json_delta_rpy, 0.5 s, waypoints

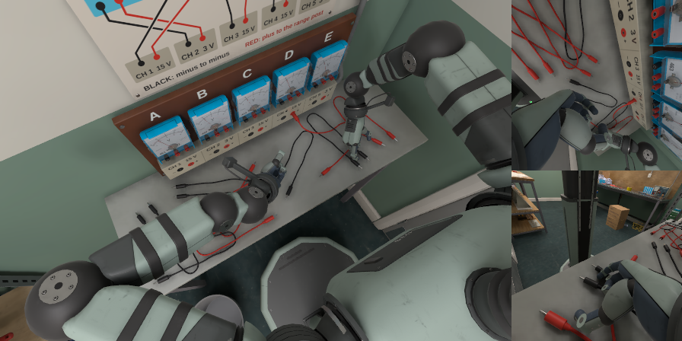R 361 -271 14, -47 -38 -80, -44 88 -16, 43, tips 13 1 100, 13 77 101, 5 37 62, -9 34 56. L 410 12 167, 48 -88 -6, -2 -8 100, 11, tips 14 -23 90, 15 -56 91, 5 -36 63, -9 -34 55. Base. Camera 195 201 762, 33 -18 -93, -49 -87 -1

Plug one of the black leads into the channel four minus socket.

{"right": {"position": {"x": -9.1, "y": 17.6, "z": -7.8}, "rotation": {"roll": 8.2, "pitch": 4.0, "yaw": 0.3}, "grip": 0.55, "thumb": {"thumb_x": 0.1, "thumb_y": 0.7, "thumb_z": -0.7}, "index": {"index_x": -0.5, "index_y": 1.2, "index_z": 0.0}, "middle": {"middle_x": 0.0, "middle_y": 0.0, "middle_z": 0.1}, "ring": {"ring_x": 0.0, "ring_y": 0.0, "ring_z": -0.1}}, "left": {"position": {"x": 0.0, "y": -0.3, "z": -0.2}, "grip": 0.14, "thumb": {"thumb_x": 0.0, "thumb_y": 0.1, "thumb_z": 0.0}, "index": {"index_x": 0.0, "index_y": -0.1, "index_z": 0.0}, "middle": {"middle_x": 0.0, "middle_y": 0.0, "middle_z": 0.1}, "ring": {"ring_x": -0.2, "ring_y": 0.0, "ring_z": 0.2}}}
